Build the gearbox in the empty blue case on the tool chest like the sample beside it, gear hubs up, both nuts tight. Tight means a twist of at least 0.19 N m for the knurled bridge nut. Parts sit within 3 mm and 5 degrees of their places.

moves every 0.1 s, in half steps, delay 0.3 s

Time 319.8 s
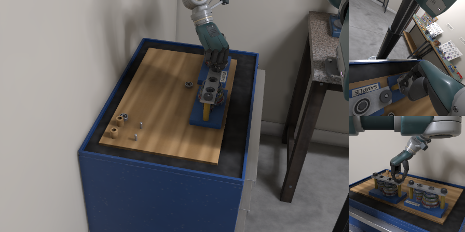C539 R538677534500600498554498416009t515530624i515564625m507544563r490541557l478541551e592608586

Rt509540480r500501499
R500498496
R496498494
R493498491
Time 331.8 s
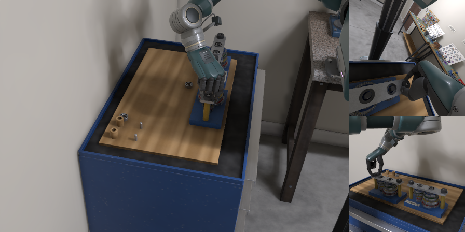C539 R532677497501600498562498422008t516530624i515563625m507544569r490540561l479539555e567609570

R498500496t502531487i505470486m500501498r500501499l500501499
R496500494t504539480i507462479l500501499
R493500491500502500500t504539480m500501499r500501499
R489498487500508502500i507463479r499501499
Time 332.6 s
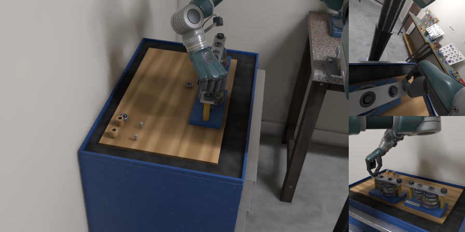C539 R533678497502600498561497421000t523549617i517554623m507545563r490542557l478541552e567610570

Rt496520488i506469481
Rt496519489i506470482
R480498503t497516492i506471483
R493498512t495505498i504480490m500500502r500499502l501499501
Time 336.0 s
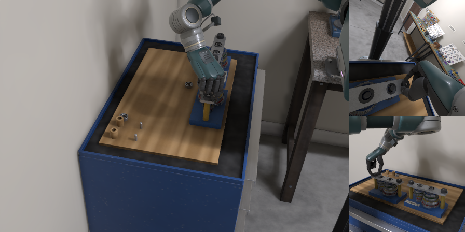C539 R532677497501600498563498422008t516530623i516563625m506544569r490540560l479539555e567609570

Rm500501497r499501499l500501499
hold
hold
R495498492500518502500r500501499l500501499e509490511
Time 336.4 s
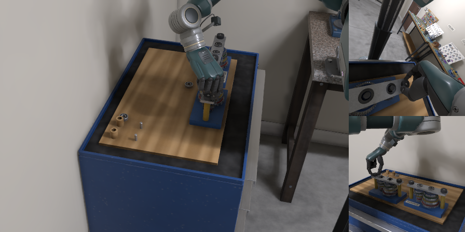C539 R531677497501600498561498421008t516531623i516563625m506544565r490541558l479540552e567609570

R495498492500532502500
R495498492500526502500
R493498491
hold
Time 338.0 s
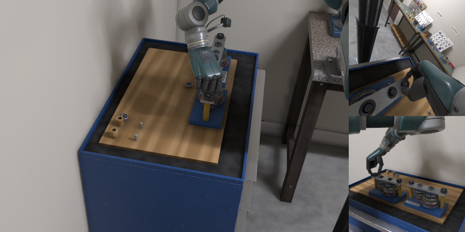C539 R531677496501600498542498409009t514530624i517563625m506545563r490543556l478542551e571608573

Rt500499500i500502500
Rt500495500i500505500m500500502r500499501l500499501
Rt500494500i499506500m500499506r500499502l500500503
Rt500496500i498504500r500500505l500499503
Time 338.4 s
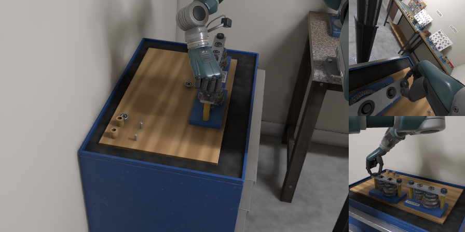C539 R531677496500600498540498409013t515527624i517566625m506545563r490543556l478542551e571608574

Rt500499500i498500500m500500506r500499504l501499506
Ri499499500m500500506r500499507l501498505
Rl500500503
R502498498500496500500r500499505l500500502
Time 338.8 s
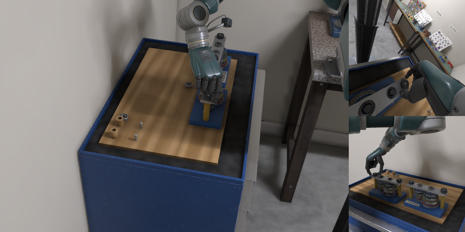C539 R531677496500600498540498408021t514522624i516571625m506544568r490542558l478541553e572608574

R504498498500484500500m500500502r500500502
R504500498500470500500
R504500498500466500500
R502498498500468500500l501499501e477498480
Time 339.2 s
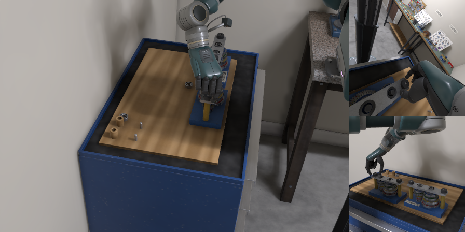C539 R531677496500600498540498409020t515522624i515571625m506544573r490541564l478540558e572608574

R502498498500480500500
hold
hold
hold
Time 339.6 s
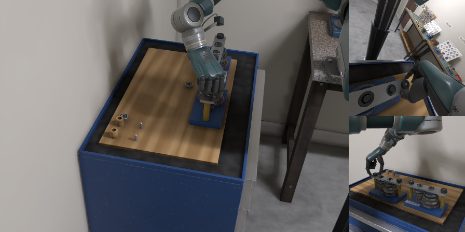C539 R532677497501600498560498420020t515522624i515571625m506544574r490541566l478540559e568608571

R502500498t501502500i500498500
Rt500508500i500492500
R502500498502498500500t500511500i500489500
Rt500511500i501488500
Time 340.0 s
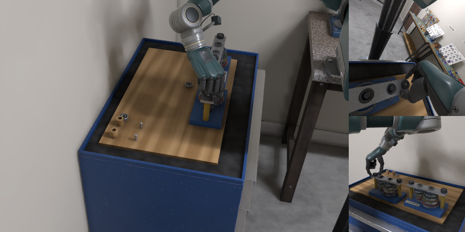C539 R532677497501600498562498422020t515522624i515571625m506544574r490541566l479539560e567608570

R502500496500500500500t501504499i501494498
Rt503520492i504479491m500500497r500500498l500500498
Rt504535483i506466481r500500497
R500500498t505539480i507463479m500500497l501500497
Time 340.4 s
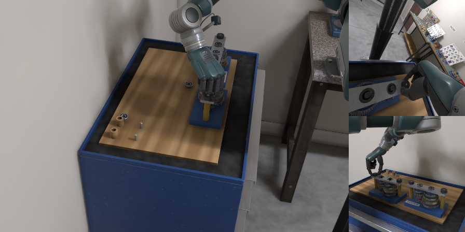C539 R532677497501600499563498422010t515529625i515565626m506544574r490541566l479539560e567608570

Rt505539480i507463479m500500497r500500497
Rt502534482i505467481m500500497r500500497l501501497
R487496491t499521489m500500497
Rt499521489i506471483m500500497r500500497l500500498
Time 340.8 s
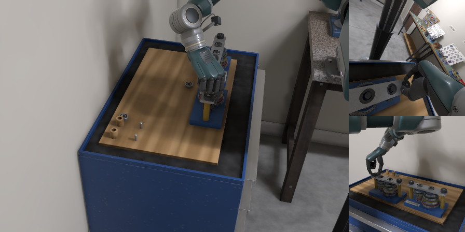C539 R533678497502600499563498422002t518534622i518558623m506544572r490540563l479539558e567608570

Rt494489507i498506504m500500505r500500505l499499505
Rt494489506i498505503
Rt495497503i500498500l500500504
Rt494505498i502487494m499500500r499500500l500501500
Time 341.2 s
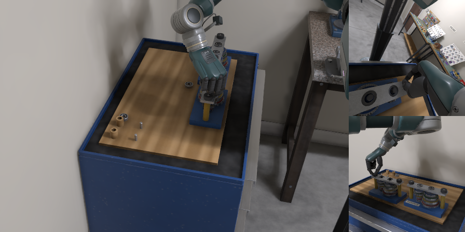C539 R534677498502600499563498422000t521547618i518554622m507544568r490540560l479540555e567608570

R496500502t492499500i501492496m500500499
R502500504t491486503i500504499m499500500r499500500
R502498504t492476504i499512501m500500501r500500501l501500501
Rt492473504i499514501
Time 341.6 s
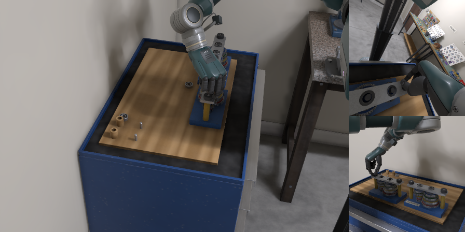C539 R533677497502600498563498422000t525546621i516558625m507544574r490540566l479539559e567608570

R498500500t492474503i499510501m500500501
Rt496489501
R502498494t500499500
R499498492t501504500
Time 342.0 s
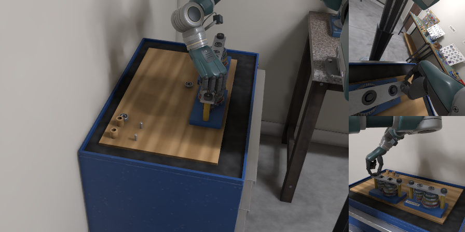C539 R533677498501600498563498422011t517530624i516567625m506544574r490540566l479539559e568608571

R493500489i500499500
R491502489
hold
hold
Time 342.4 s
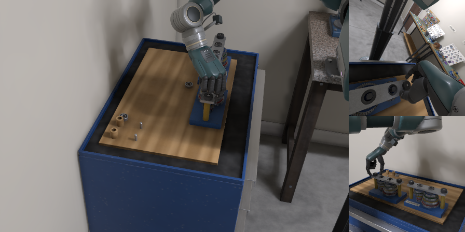C539 R533677497501600498563498422021t515521624i515571625m506544574r490540566l479539560e568608571

hold
R502498498
hold
hold
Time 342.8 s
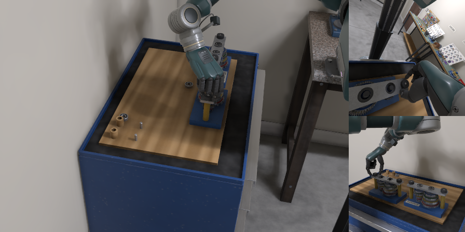C539 R531677496501600498563498422019t515523624i516570625m506544574r490540566l479539560e567608570

R500498496
hold
R502498498
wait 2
Rt500505500i499496500
Rt500510500i500490500
R502500498t500511500i500489500
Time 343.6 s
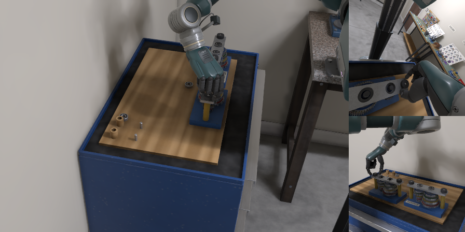C539 R531677496501600498563498422019t515523624i516570625m506544574r490540566l479539560e567608570

Rt500506500i501493500
Rt501504498i501495498m500500499r500500499l500500499
R500502496t501511496i502489496m500500497r500500497l500500497
Rt501515495i502484494
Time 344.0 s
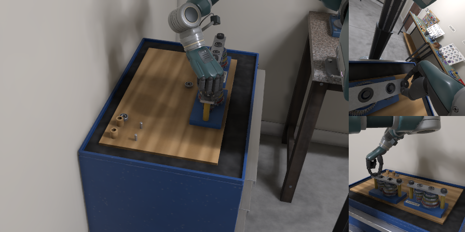C539 R531677496501600498563498422011t515529625i515566626m506544574r490540566l479539560e567608570

Ri502485495m500500497r500500497
Rt501517495i502483495m500500497r500500497l501501498
Rm500500497l501501498
Rt501520493i503480493m500500497r500500497l501501498
Rt503531487i506469486m500500497r500501497l500500498
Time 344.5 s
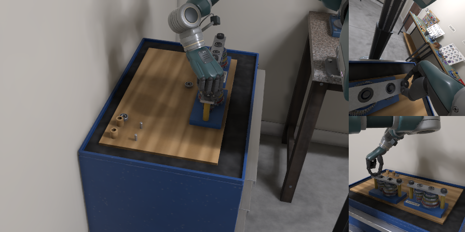C539 R531677496501600498563498422010t515529624i515564625m506544571r490540562l479539557e567609570

Rt504539481i508461479m500500497l500500498
R500500496t504539481m500500497r500501498l500500498
R498500496500502500500t504540480i508461478m500500497r500501498l500501498
R500500496500516500500
R500500494500532502500m500501498r500501498
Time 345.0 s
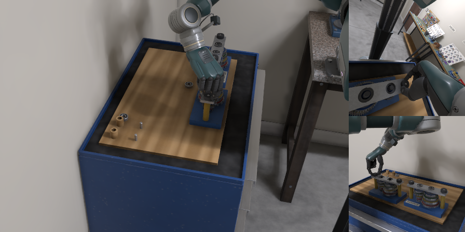C539 R531677496501600498563498422009t516530624i515564625m506544567r490541559l479540554e567609570

R500500496500542502500e528494526
R498500496500540502500
R496500494500526500500t509540480i507461479r499501499l500501499
R496500494500512500500
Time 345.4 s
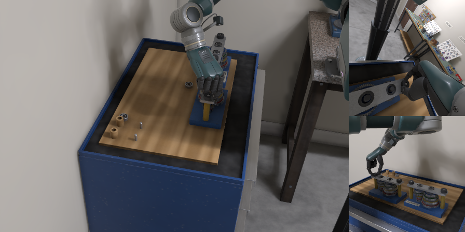C539 R531677497501600498554498416008t514531624i516564625m506544564r490542557l478541552e569609572

hold
hold
R496502496500512502500t512540479i507462479
R496502496500524502500
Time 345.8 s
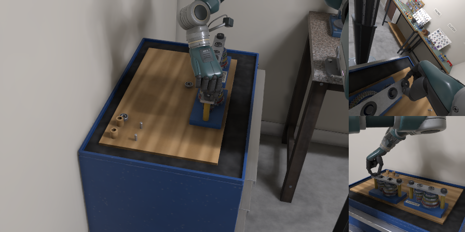C539 R532677497501600498538498407008t511531624i517563625m506545563r490543556l478542551e572608574

R494502496500530502500
R492502495500528502500
R492502495500518502500
hold
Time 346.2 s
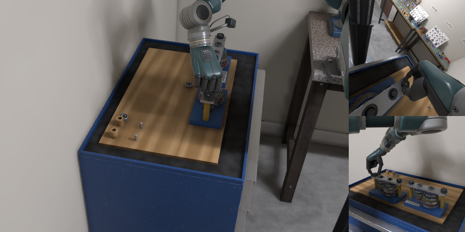C539 R532677497500600498531498405008t510531624i517563625m506545563r490543555l478542551e574607576

R480500501t497520489i506469482e504492502
R483500507500504502500t496517491
hold
Rt496517489i507468481
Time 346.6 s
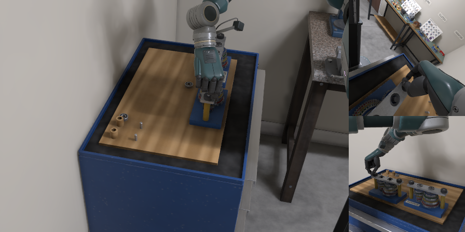C539 R533677495501600498519498402000t524552616i517555622m506545563r490543555l478542551e575607577

Rt497516491i507468481
R495498510t495506497i505477489m500500502r500499502l501499502
R503496512t492486505i501498499m500499504r500499504
R505496512t491471507i499514502m500497508r500498508l501497507
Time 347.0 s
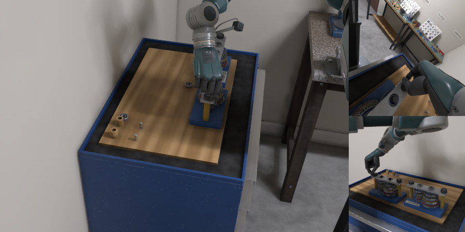C539 R533677495501600497518497402000t525553617i517555623m506545563r490543555l478542551e576607577

R507498509t492471507i499515502m500499509r500499505l500498504
Rt491470506i499515501l500499503
R504500496500496500500i499507501r500500502l500500502
R500498494500482500500t498496500i499501500m500500502
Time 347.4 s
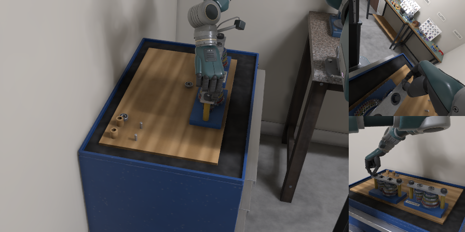C539 R533677496500600498518498402000t523548619i516559624m506544567r490541559l478541554e578606578

R496498496500468500500t500501500i500498500m500500501r500500502
R492500495500456500500t501503500r500500502l501500502e464508473
R490500495500448500500e456506467
R492500495502450500500e458504467
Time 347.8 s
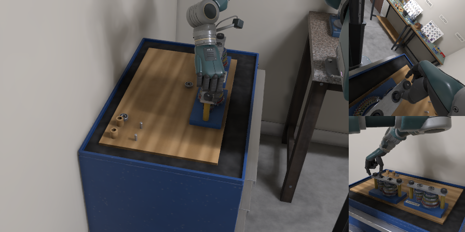C539 R533677497500600497522498403024t514520624i515573626m506543573r490541564l478539558e577607578

R496500498502458498500t500501500e468504472
R500498498500474500500
R502500498500490500500
R504500498
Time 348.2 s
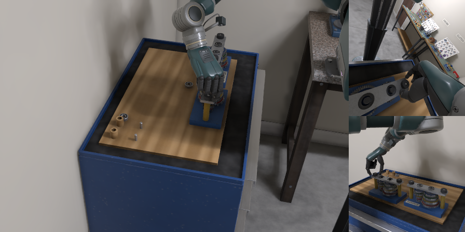C539 R531677496500600498557498418020t515522624i515571625m506543574r490541565l479539560e569608572

hold
Rt500503500i500497500
Rt500508500i500492500
R500500496t500512500i500488500
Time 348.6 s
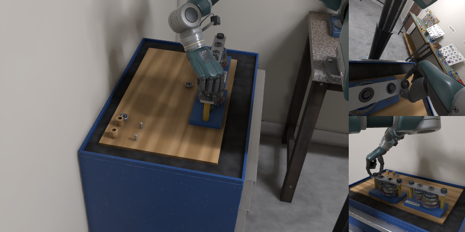C539 R531677497501600498563498422019t515523624i515571625m506543574r490541566l479539560e567608570

Rt500511500i501488500
R500500498t500503499i500496499
Rt501509496i502491496m500500497r500500498l500500498
Rt501515494i502485494r500500497
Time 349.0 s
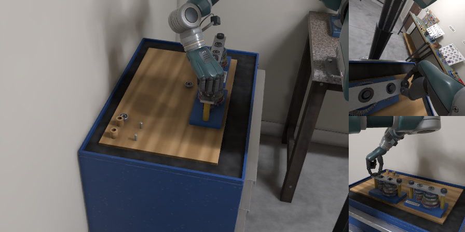C539 R531677497501600498563498422010t515529625i515565626m506543574r490541566l479539560e567608570

Rt501516495i502484494m500500497l501500497
Rt501516495i502483494m500500497r500500497
Rm500500497r500500497l501501498
Rm500500497l501500498
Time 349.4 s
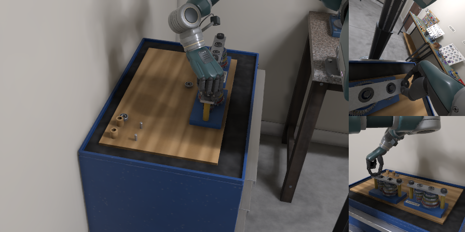C539 R531677497501600498563498422009t516530624i515565625m506543571r490541563l479539558e567608570

Rt501520494i503479493m500500497r500500497l500500498
R498498496t503533486i506467485m500500497l500500498
Rt505539480i508461479m500500497r500501497l500500498
R498500494t504540480i508460479m500500497l500501498
R498500494500504500500r500501498l500501498
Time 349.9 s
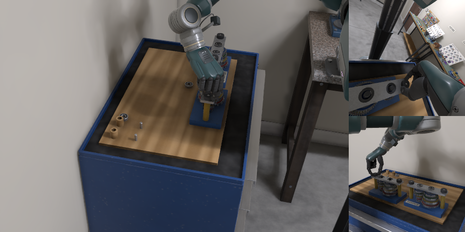C539 R531677497501600498563498422009t515530624i515564625m507544567r490541560l479540555e567608570

R498498494500516500500i508460478m500501498r500501498
R498500494500530502500t504538480l500501499
R496500494500538502500
R495500492500538502500
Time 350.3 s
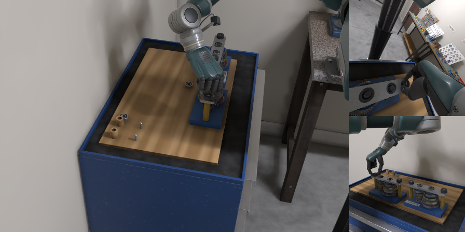C539 R531677497501600498562497422007t516532624i516564625m507544564r490541557l478540552e567608570

R493500491500526502500e513494513
hold
Rt509539480i507461479r500501500
hold
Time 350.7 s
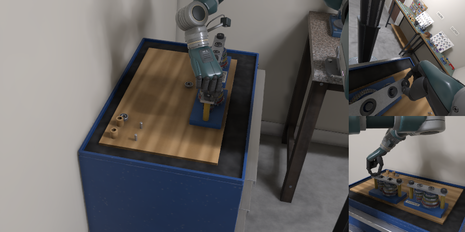C539 R532677497501600498541498409008t512531624i516564625m507545563r490542556l478541551e571609573

hold
R492498493500508502500
R490498493500514502500t510540480
hold
R490500493498506502500
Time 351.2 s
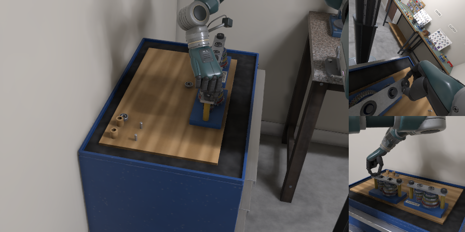C539 R531677497501600498539498408008t512531624i517564625m507545563r490543556l478541551e571608574

hold
hold
R488500493500508502500
R486500493500514502500
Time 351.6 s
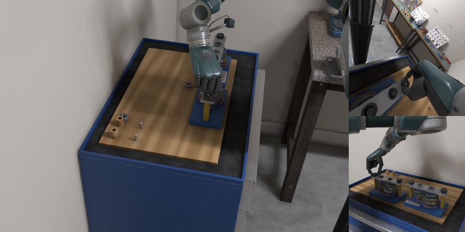C539 R531677497501600498534497406008t513531624i517564625m507545563r490543556l478541551e572608575

R486500493500514502500
Rt509540479
hold
hold
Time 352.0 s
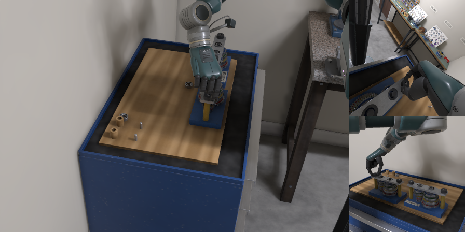C539 R531677496501600497532497405008t514531624i517563625m507545563r490543556l478541551e573608575

R486500493500504502500
R484500493500506502500
hold
R484500493500506504500t505540480
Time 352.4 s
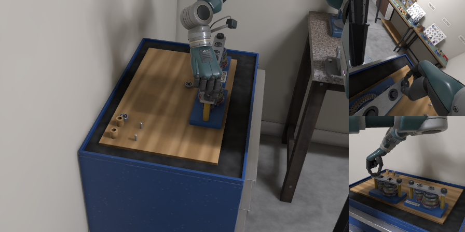C539 R531677496501600498528497404008t515531624i517563625m507545563r490543556l478541551e573608575

hold
R488500495
R490500497500504502500
R494500500500514502500
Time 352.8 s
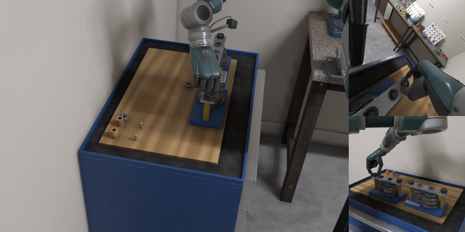C539 R531677496501600498527498404009t517531624i517564625m507545563r490543556l478541551e573608575

R496500504498526502500
R495500508498536502500e533488522
R495500508500538502500
R494500506500528502500
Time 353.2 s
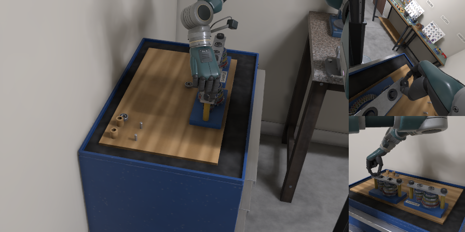C539 R531677496501600498523498403009t516530624i517564625m507545563r490543556l478541551e574607576

hold
hold
R489498507502510502500
R487498509502516502500t511538481
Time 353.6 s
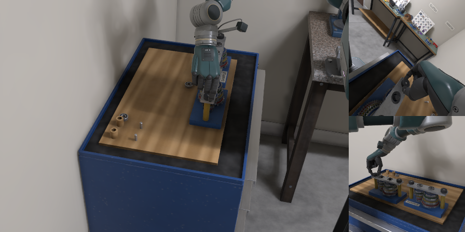C539 R531677497501600497502497400008t510532623i517565625m507545563r490543556l478541551e579605579

hold
Rt512536482i506458478
hold
hold
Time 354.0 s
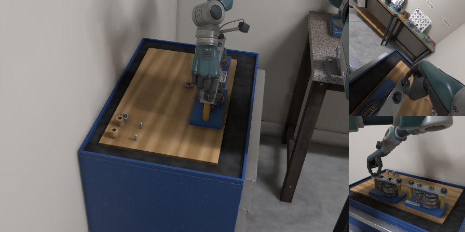C539 R531677497501600497498497400007t510534623i517566625m507545563r490543556l478541551e580605580

R486498505502506502500
R482498505t513535482
hold
hold
Rt505533482i509456476
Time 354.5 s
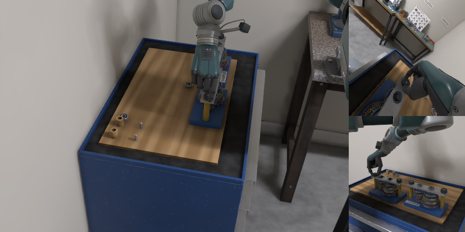C539 R531677497501600497494497400007t511535623i518568626m507545563r490543556l478541551e581605580

R520500497t503525485i507468481
R517500493t501522488i506473484
R505498492t499511495i504481491m500500502r500499502l500500501
R494494494t496491503i500500499m500500504r500497504l501498503
